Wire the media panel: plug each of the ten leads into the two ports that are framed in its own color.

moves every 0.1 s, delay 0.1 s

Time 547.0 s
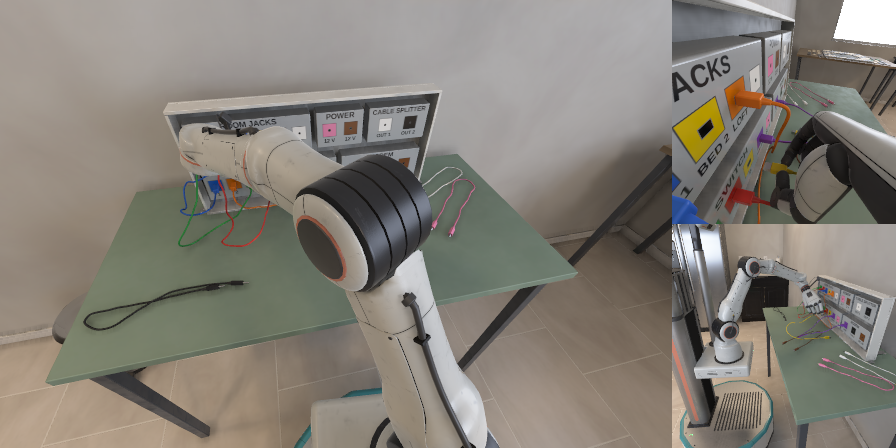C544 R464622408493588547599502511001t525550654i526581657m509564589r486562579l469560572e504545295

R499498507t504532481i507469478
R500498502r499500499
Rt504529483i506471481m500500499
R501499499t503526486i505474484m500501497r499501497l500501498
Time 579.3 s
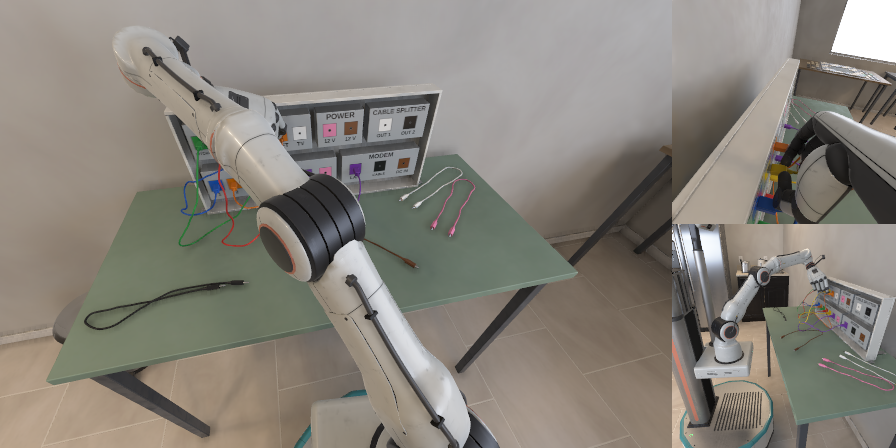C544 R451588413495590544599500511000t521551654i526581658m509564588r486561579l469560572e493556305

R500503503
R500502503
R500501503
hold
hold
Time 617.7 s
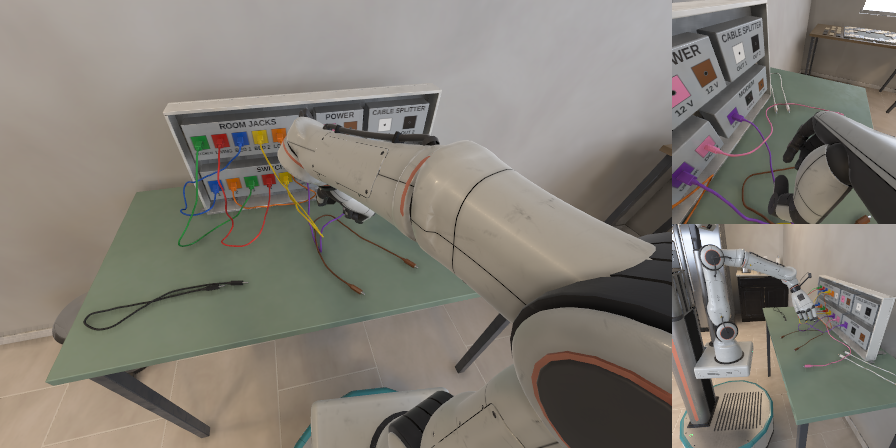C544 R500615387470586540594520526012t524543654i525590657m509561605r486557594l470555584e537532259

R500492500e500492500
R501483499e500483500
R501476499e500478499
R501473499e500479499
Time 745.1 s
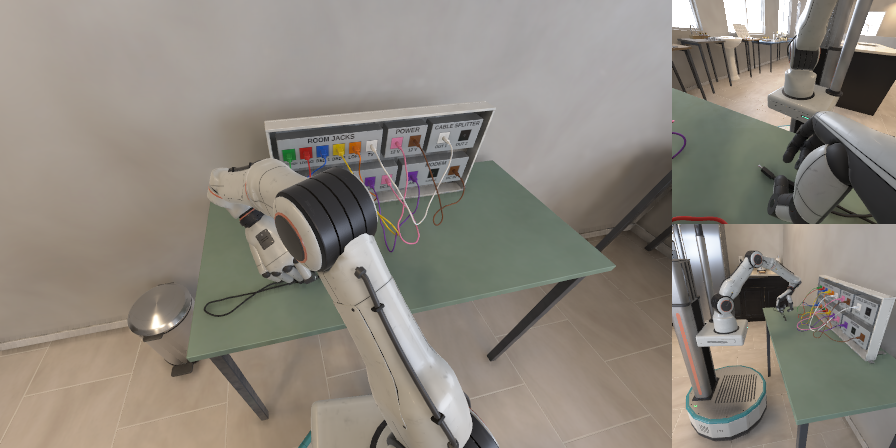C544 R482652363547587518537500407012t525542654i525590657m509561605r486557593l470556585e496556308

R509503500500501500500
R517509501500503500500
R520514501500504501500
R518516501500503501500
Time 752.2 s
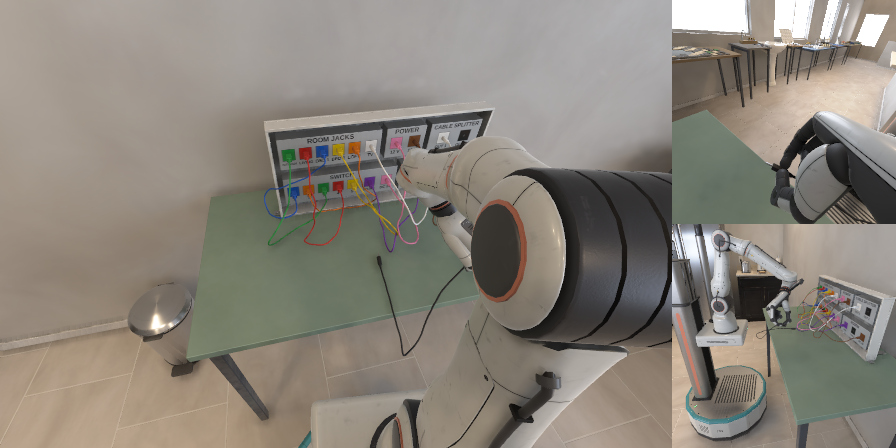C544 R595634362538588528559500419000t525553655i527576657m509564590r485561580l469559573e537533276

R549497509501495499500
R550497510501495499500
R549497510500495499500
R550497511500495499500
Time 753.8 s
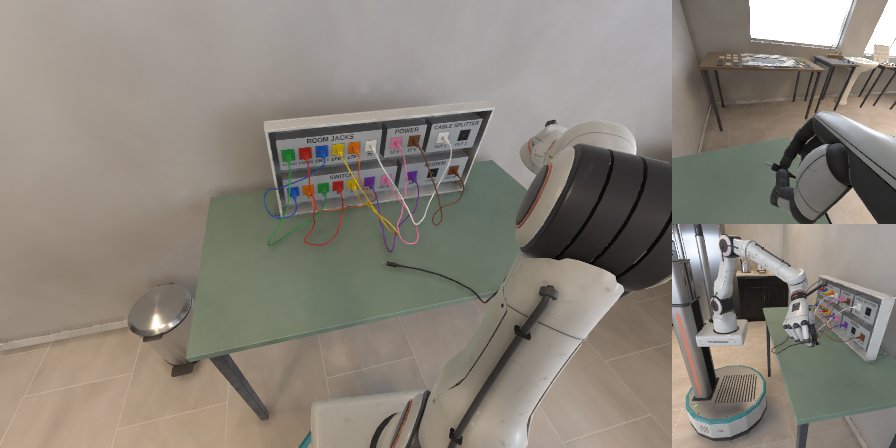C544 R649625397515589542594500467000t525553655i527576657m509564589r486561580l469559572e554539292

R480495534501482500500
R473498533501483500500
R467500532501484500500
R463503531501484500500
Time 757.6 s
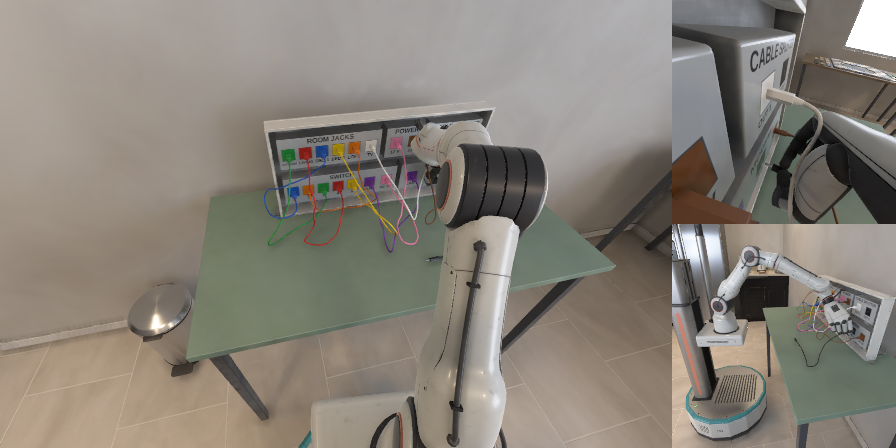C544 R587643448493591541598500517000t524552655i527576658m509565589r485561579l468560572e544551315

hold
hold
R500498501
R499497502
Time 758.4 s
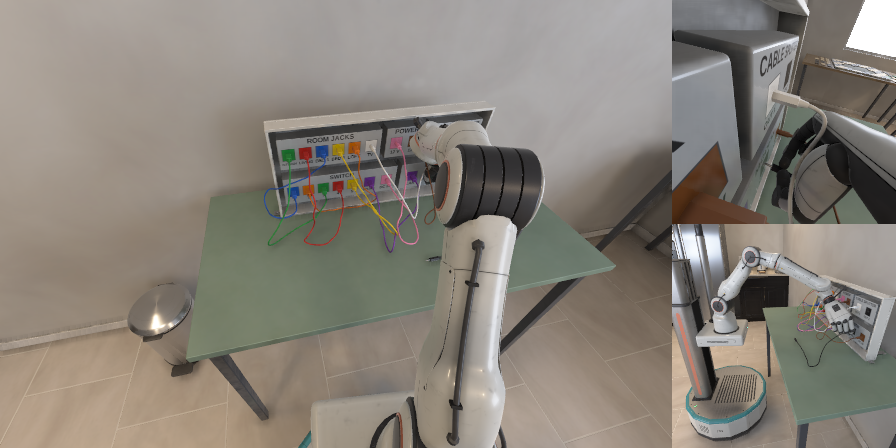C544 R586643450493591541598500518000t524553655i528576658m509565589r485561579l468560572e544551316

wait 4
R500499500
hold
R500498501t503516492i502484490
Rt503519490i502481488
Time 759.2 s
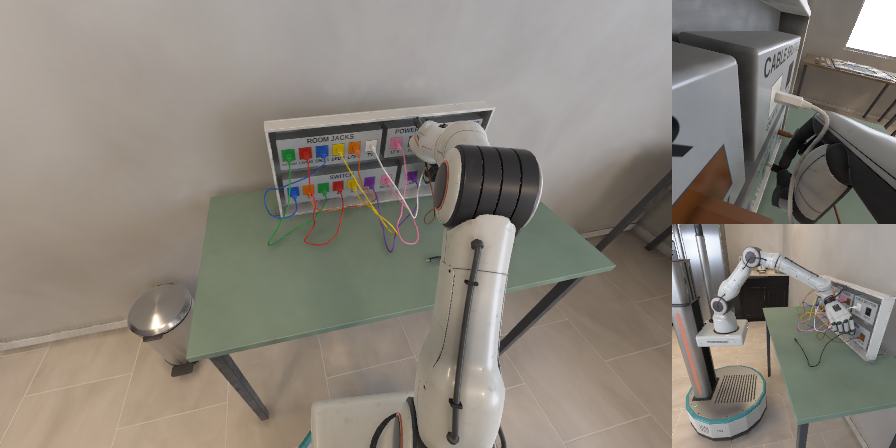C544 R586643450493591541598500518000t523553655i527576658m509565589r485561579l468560572e544552317

Rt504522488i504479486
Rt505524487i505477484
Rt505527485i505474482
Rt506529483i506472480
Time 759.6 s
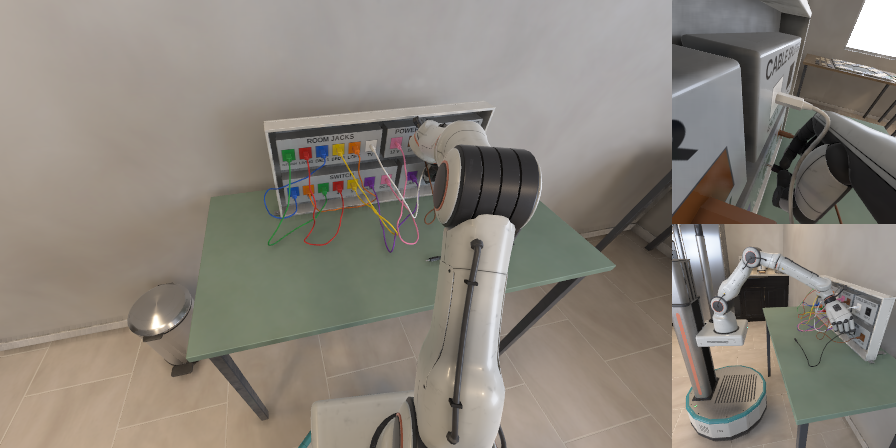C544 R586642450493591541598500518000t522553655i526576658m509565589r485561579l468560572e544552317

hold
hold
R500498501i506472479
R500496502
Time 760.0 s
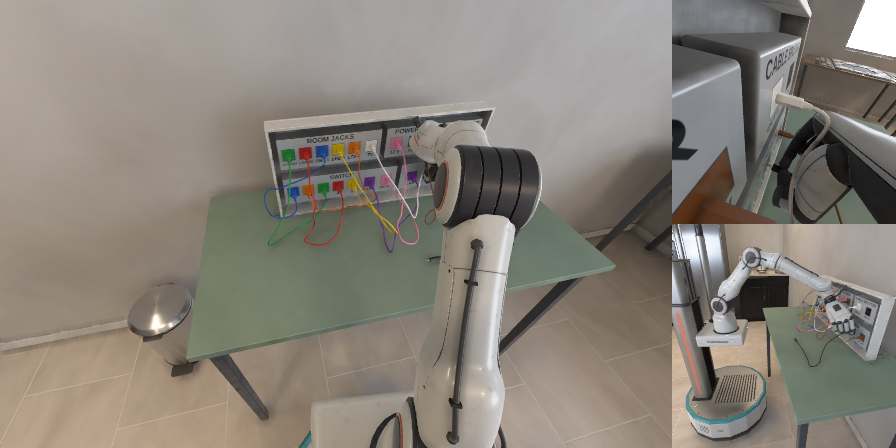C544 R586642450493591541598500518000t523553655i527576658m509565589r485561579l468560572e544552317

R500493504
R500492505
R501494506501500500500
R501496506502500500500
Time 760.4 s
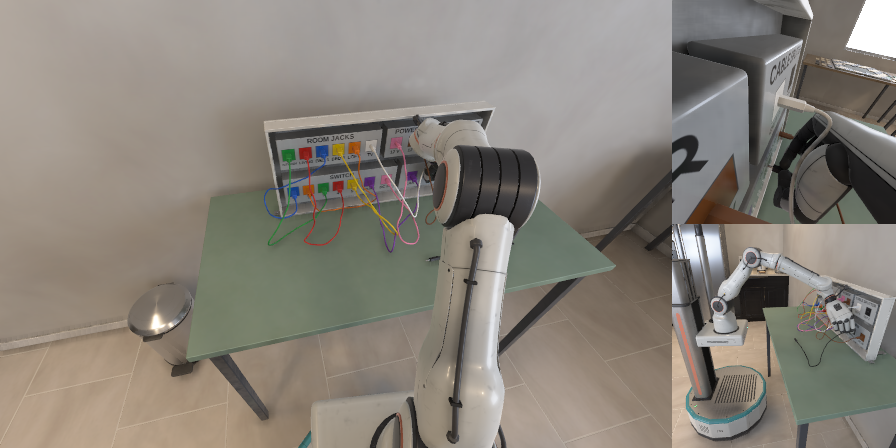C544 R586642451493591540598500518000t521553655i526576659m509565589r485561579l468560572e544552317

R500498504503500501500
R498498505503500501500
R497497505502501500500
R497495506502501500500
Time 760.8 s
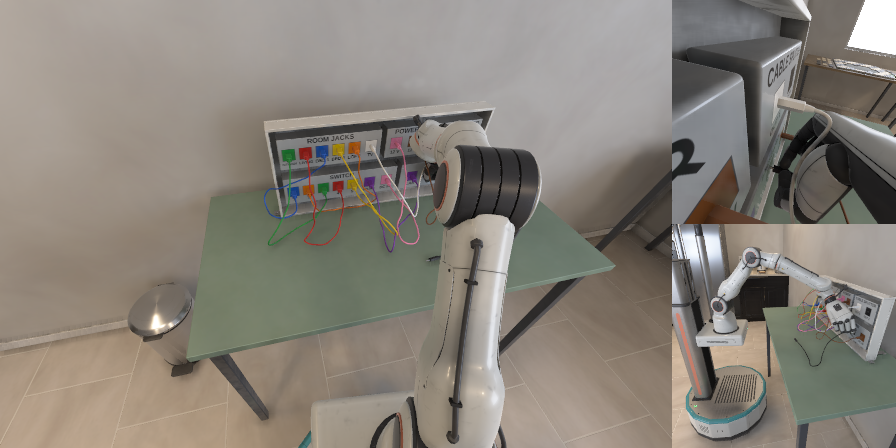C544 R586642453492590544598500518000t520553655i526577659m509565589r485561579l468560572e544552317

R498495506
R500495506502500500500
R500496506
R499497506
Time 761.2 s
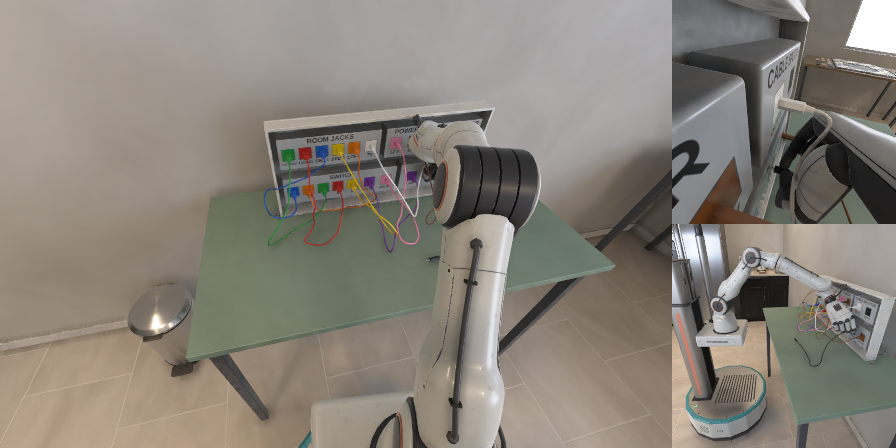C544 R585641453492589546599500517000t518553655i526577659m509565589r485561579l468560572e544552317

hold
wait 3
R499496506
R499495506
R499494507
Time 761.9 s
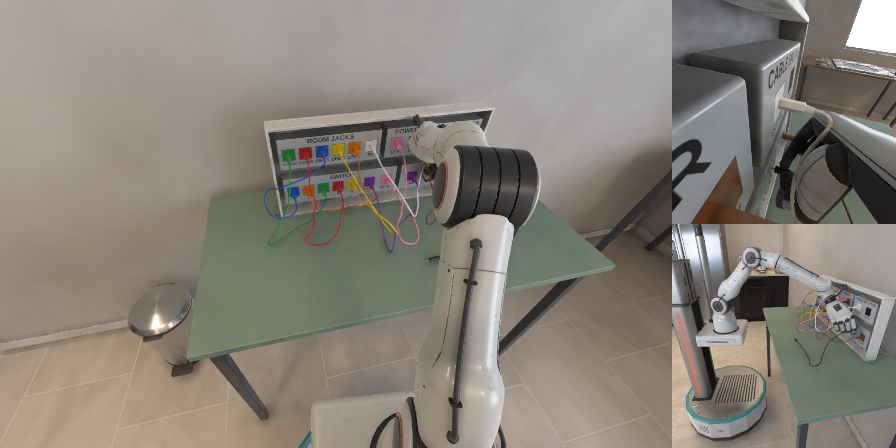C544 R585641453492589546599500517000t518554655i526577659m509565589r485561579l468560572e544552318

R500494507
R501495507
R500497507
R498498507
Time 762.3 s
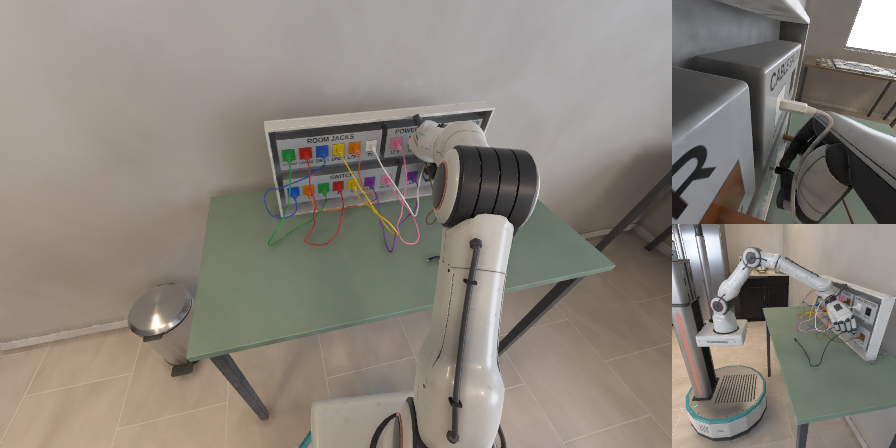C544 R586641454492588546599500517000t517554654i526577659m509565589r485561579l468560572e544552318

R497498506
R496496507
R497495507
R499495507
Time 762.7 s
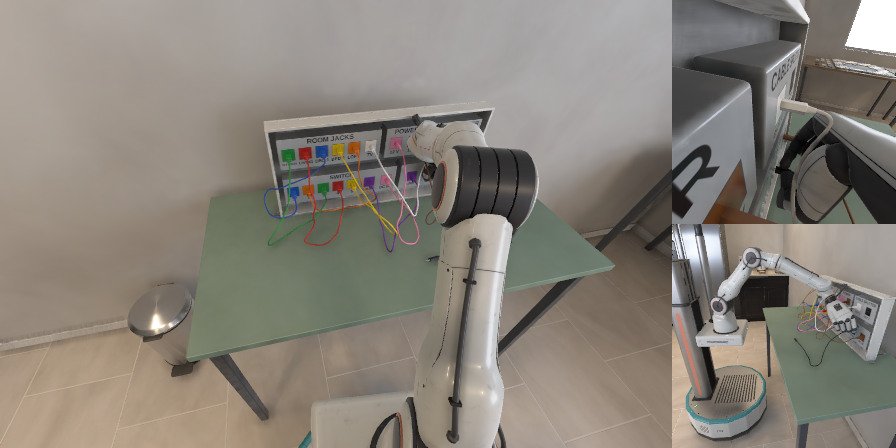C544 R585641454493589546599500516000t517554654i526577659m509565589r485561579l468560572e544553318

hold
R499496507
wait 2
R497497507
R496497507501499500500
R495498507
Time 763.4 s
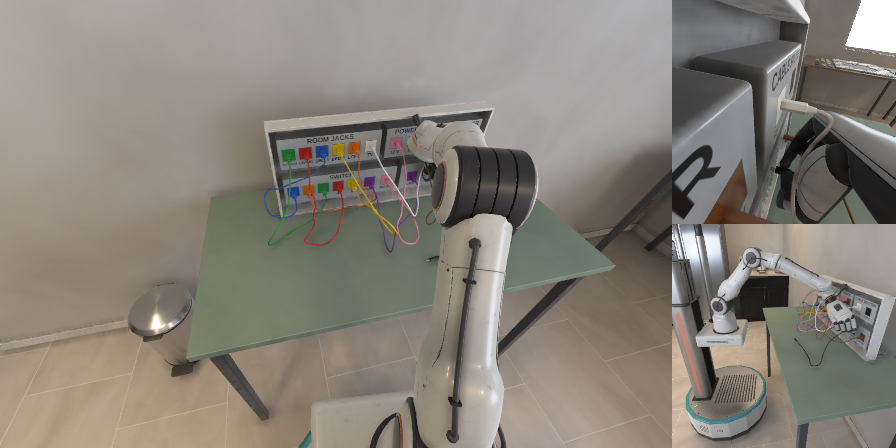C544 R585641454492588546599500517000t517554654i526577659m509565589r485561579l468560572e544552318

R495498507501499501500
R495496507502499501500
R497495507
R498495508
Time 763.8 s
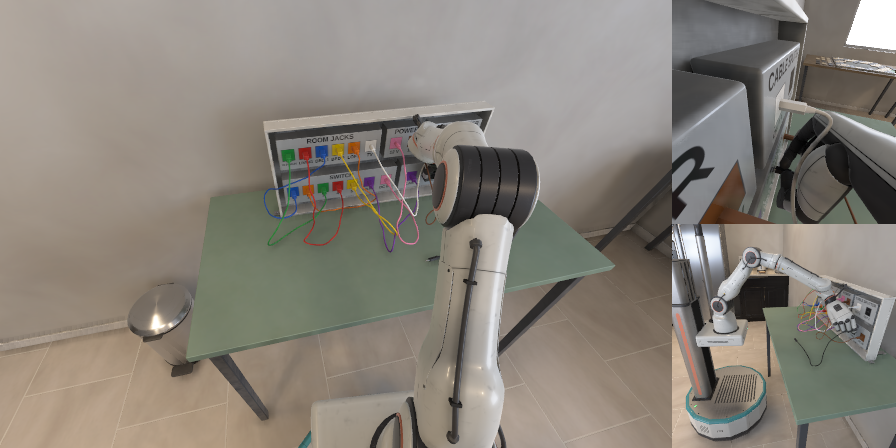C544 R585641454491587548599501517000t517554654i526577659m509565589r485561579l468560572e544552318

R499496508
R498498508
R497499508
R496499508
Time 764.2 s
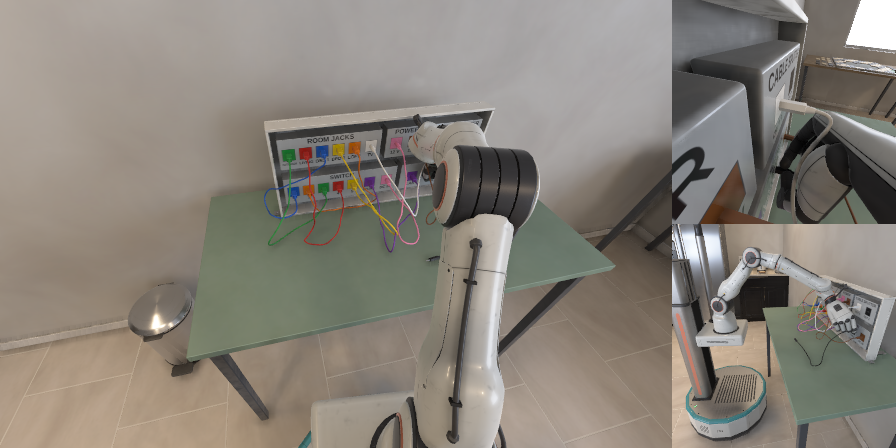C544 R585641455492587548599500516000t517554654i526577659m509565589r485561579l468560572e544552318

R495498508
R496498508
R497497508
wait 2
R496498508
hold
R495497509
R495496509
R496496509
R497497510
R497498510
R496499510
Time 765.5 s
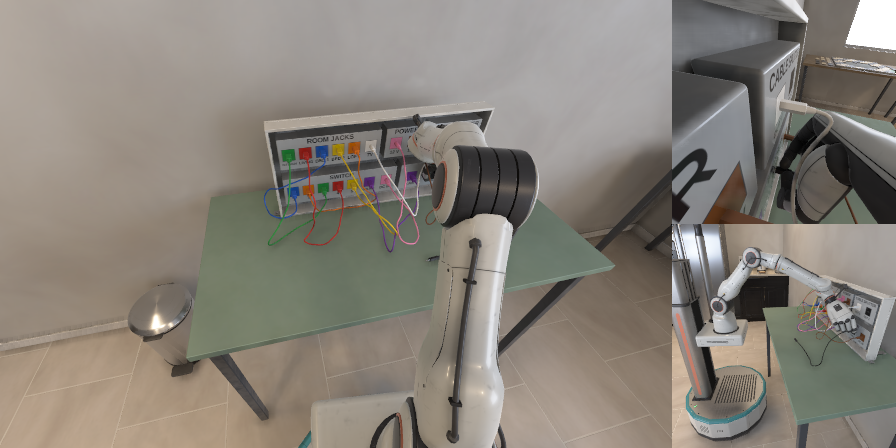C544 R585641455492587548599501516000t516554654i526577659m509565589r485561579l468560572e544553318

hold
R495498509
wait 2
R499499503
R501499497m500499500
R501499496t510520489i505480484m500500503r500499502l501498503
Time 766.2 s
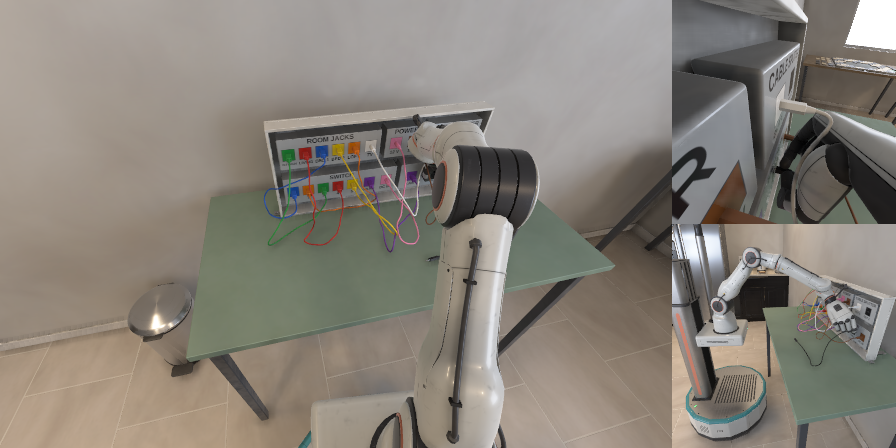C544 R585641454491587548599500517000t517554654i526577659m509565589r485561579l468560572e544552317

Rt507505496i501496493m499498510r501498505l501499505
Rt506494500i499509497m499499510r501497511l501497510
Rt506492501i499510498r500498507l501498506
Rt504491501i499510500m500500503
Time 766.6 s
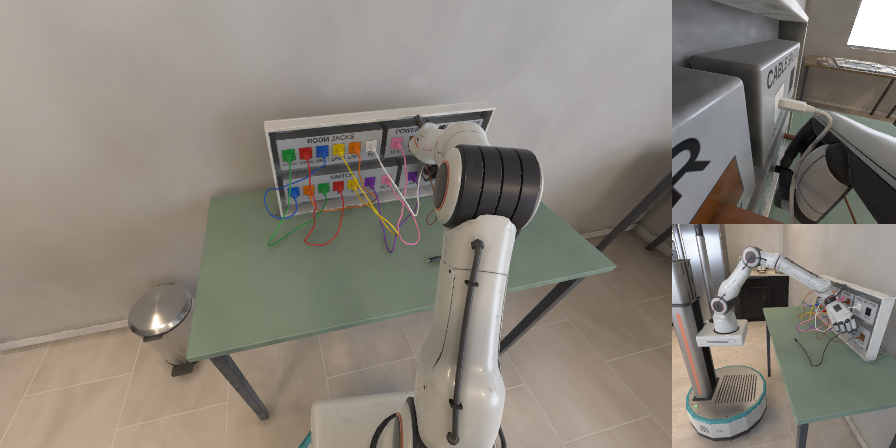C544 R585641453491587548598500517000t523552654i526581656m509563598r486558587l469557580e544551316

Rt501495501i499504501m500500503r500500503l500500502
Rt500499500m500500503
R500498498t500499500i500501500m500500503r500500503l501500502
R502492491t500498500i500502500m500500503r500500502l501500502
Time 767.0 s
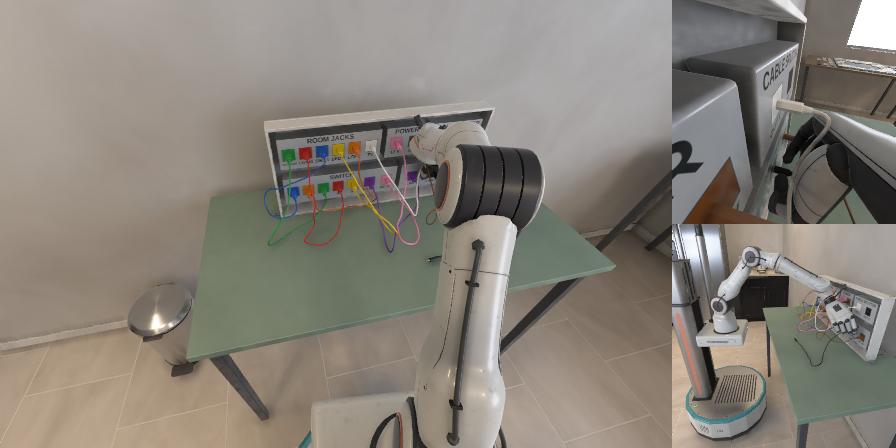C544 R585641453491587548598500518009t525545655i525589657m509562602r486558591l469556583e544551316

R505485483m500500503r500499502
R510480471l501499501
R515481463499499500500
R522477460496495499500m500500501
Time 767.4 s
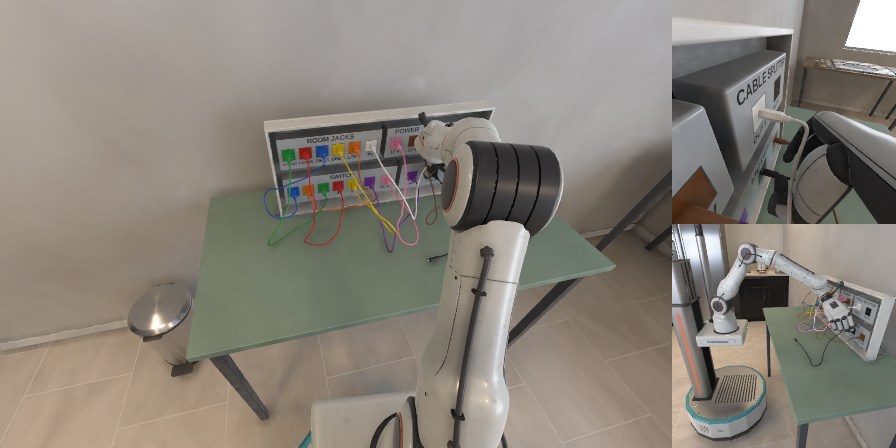C544 R588635444491587548598500518012t525543655i525591657m509562605r486557593l470556584e544544305

R526475463493490498500
R526474465492487498500
R521475466493484498500
R512480471494483498500
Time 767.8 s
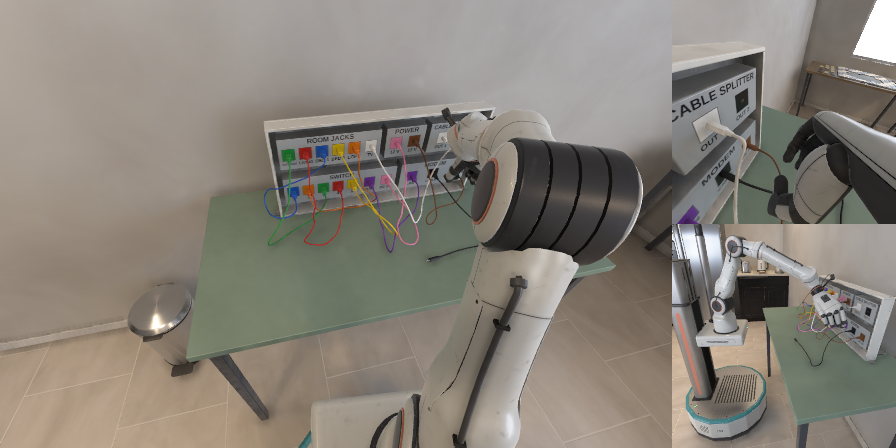C544 R599624428487591539595499533013t525543655i525591657m509562605r486557594l470555584e546538292

R505485475496482498500
R499489479497481499500
R497491480497481499500
R495492481498481499500
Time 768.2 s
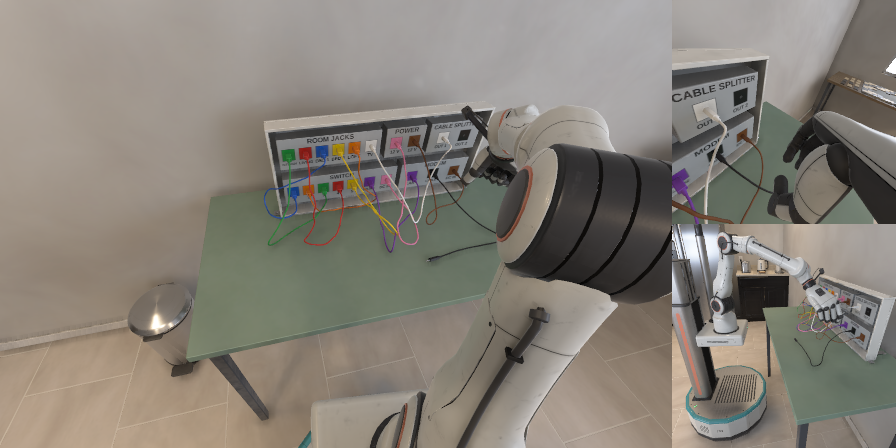C544 R601619419482593530584499554013t525543655i525591657m509562605r486557594l470555584e546536285

R494494482498481500500
R494496482499481500500
R494498482500481500500
R493501481500481501500
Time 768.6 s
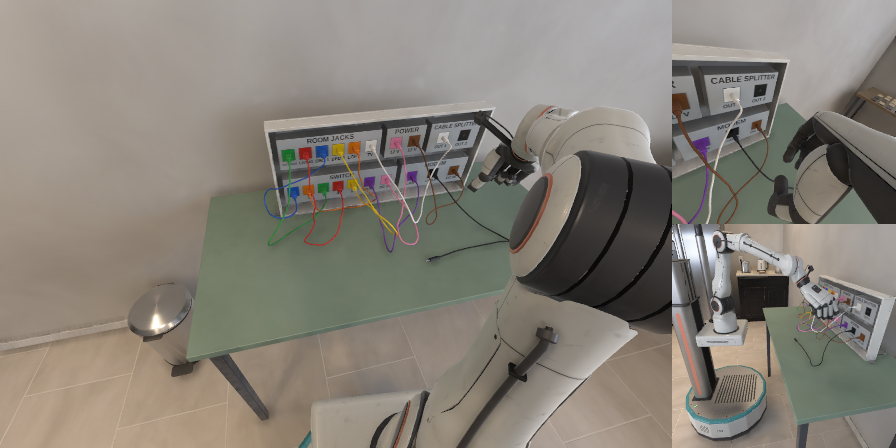C544 R598617410475595521563499578013t525543655i525591657m509562605r486557594l470555584e546534279

R493505482500481502500
R493508482501481503500
R492511482501481504500
R492512482501481504500
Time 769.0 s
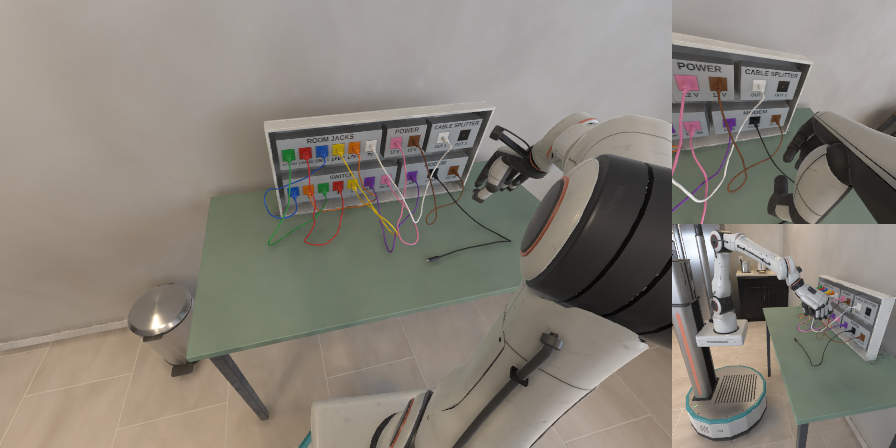C544 R595619401469594514539499592013t525543655i525591657m509562605r486557594l470555584e548534279

R492514482500481504500
R491516483500481505500
R491518483500482505500
R490523482499482505500
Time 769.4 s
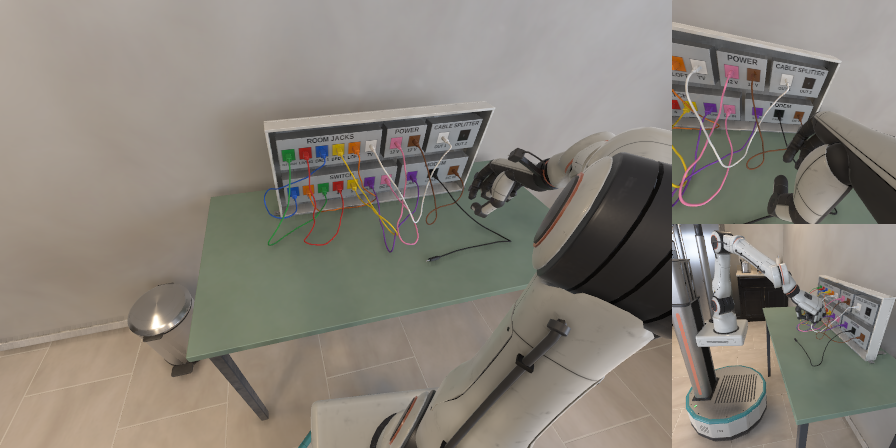C544 R591625394461592506512499599013t525543655i525591657m509562605r486557594l470555584e553536282

R488529481499481505500
R487535481499483506500
R488538483498485506500
R489535486498488505500
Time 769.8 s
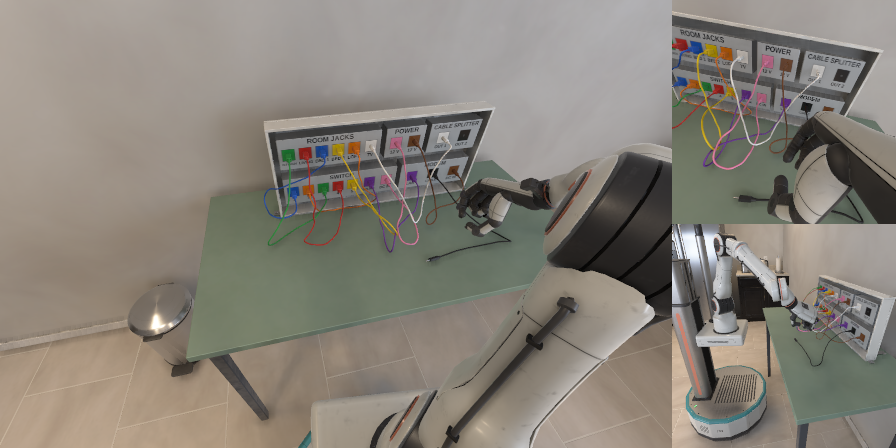C544 R586638385455589495486499599013t525543655i525591657m509562605r486557594l470555584e561540289

R490530488499491504500
R492523490499493503500
R494518493499495502500
R497509496499497501500
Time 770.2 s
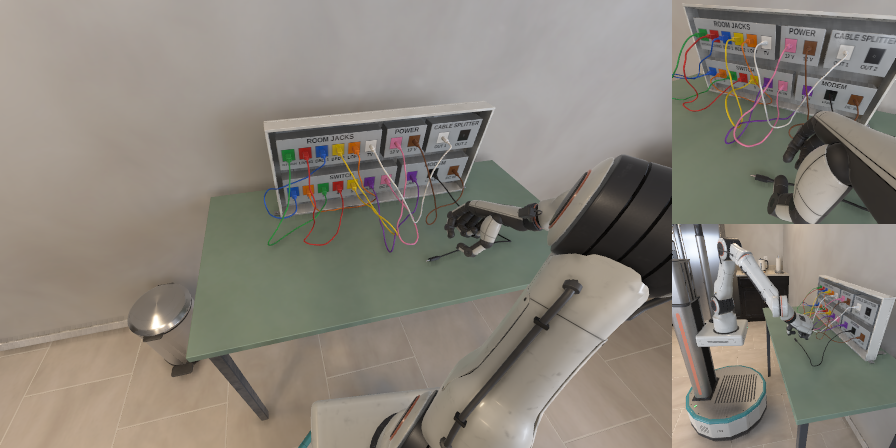C544 R582650381452587487473499596013t525543655i525591657m509562605r486557594l470555584e566544294

R498502498
hold
hold
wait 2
R491505500500498500500
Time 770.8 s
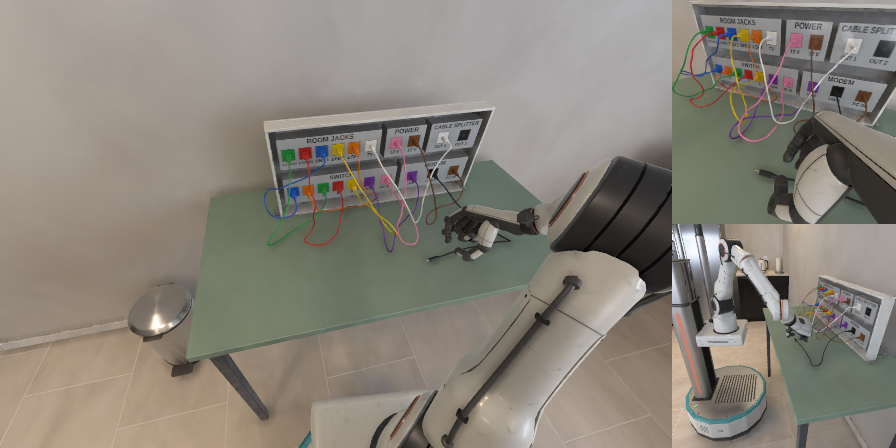C544 R582652380452586486472500596013t525543655i525591657m509562605r486557594l470555584e566544294

R482510501500497500500
R478515501500496500500
R481516500500497500500
R487518500500498500500
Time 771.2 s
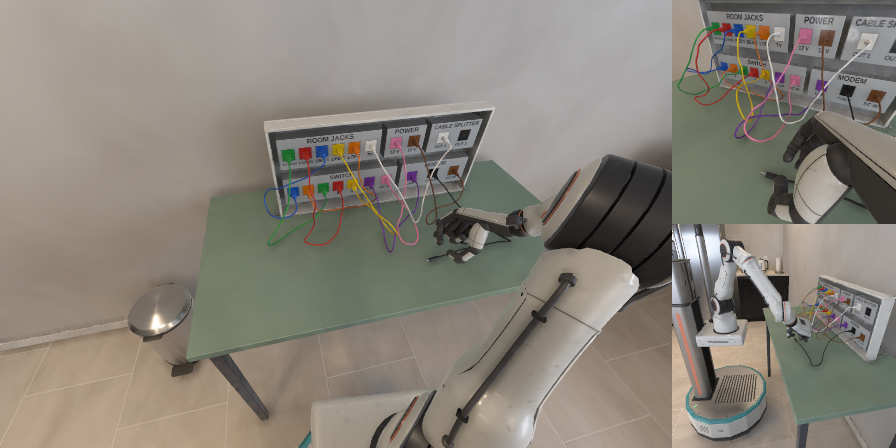C544 R575657380453586483467500594013t525543655i525591657m509562605r486557594l470555584e565545297

R494517500
R499516499
R500513499
R500507499
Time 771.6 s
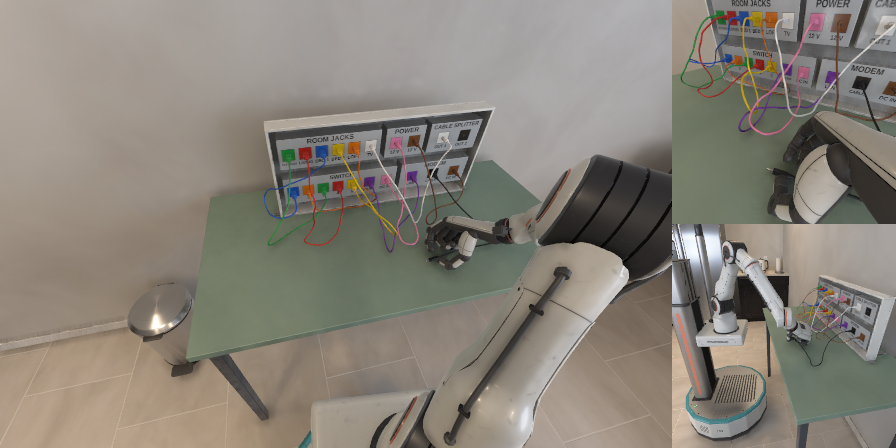C544 R572664380453586483466500594013t525543655i525591657m509562605r486557594l470555584e567547299

hold
Rt499500500
hold
Rt499503500i500497500
Rt499505500i500495500
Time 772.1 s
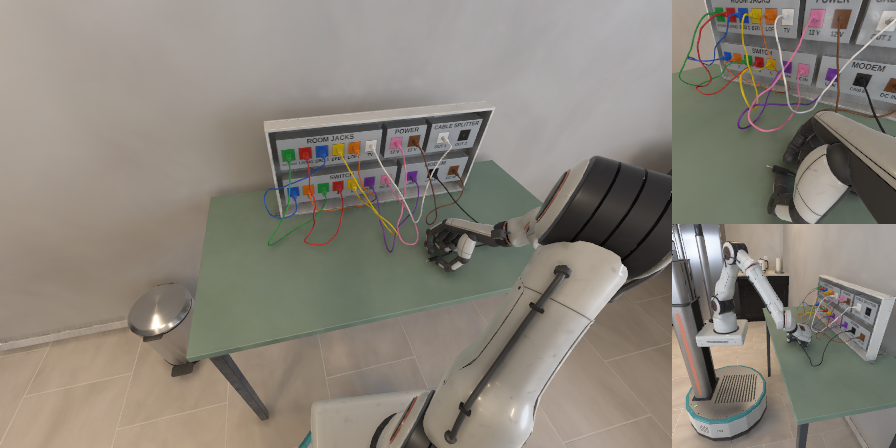C544 R572665381453586483466500594012t525543655i525590656m509562605r486557594l470555584e567547300

hold
Ri500495500
Rt499502500i500495500
Ri501495500
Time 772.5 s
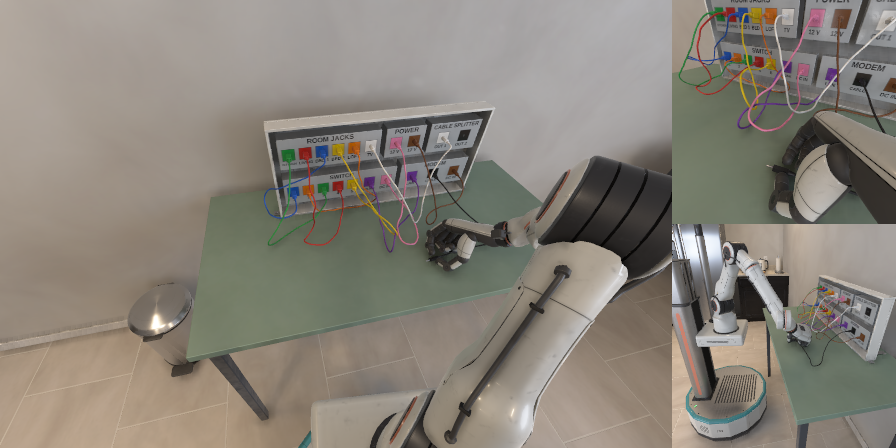C544 R572665380453586483466500594004t525547654i525584657m509562605r486557594l470555584e567547300

Rt500503500i501495500
Rt500503500i501495500
Rt499504500i500495500
Rt499504500i500495500
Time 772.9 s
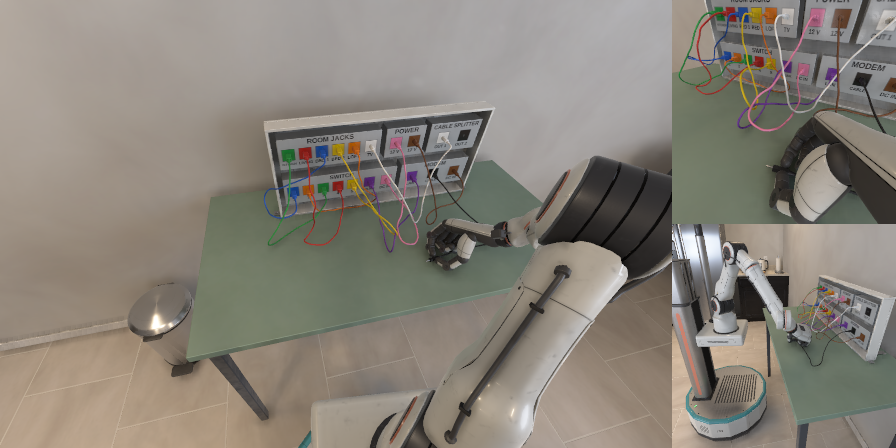C544 R572665380453586483466500594000t525550654i526579657m509562605r486557594l470555584e567547300

Rt499503499i500496498
Rm500500498r500500498l500500499
Rt500504498i501495497m500500497l500501498
Ri501496499m500500497r500501497
hold
R499498499
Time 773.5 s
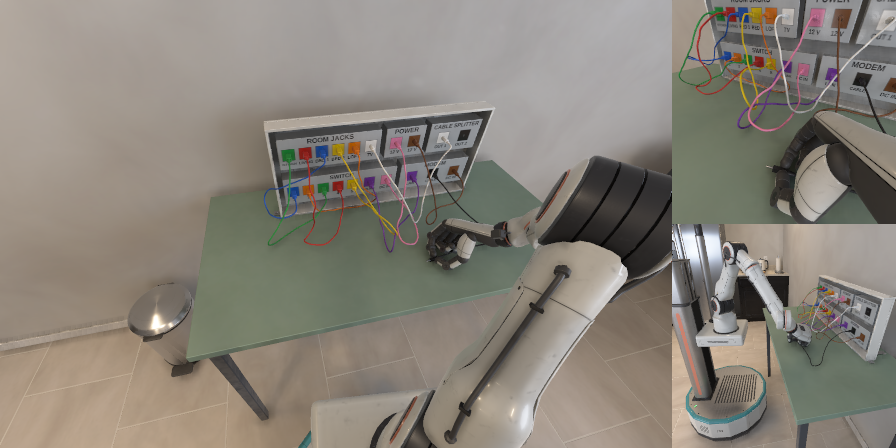C544 R572665380453586483466500594000t525551654i526577657m509562602r486557591l470556582e567547300

R499495499
R499490499i500496498m500500499r500500499l500500499
R500486500t500506498i500495498m500500498r500500498l500500498
R500482500t501506498m500500497r500500497l501500497
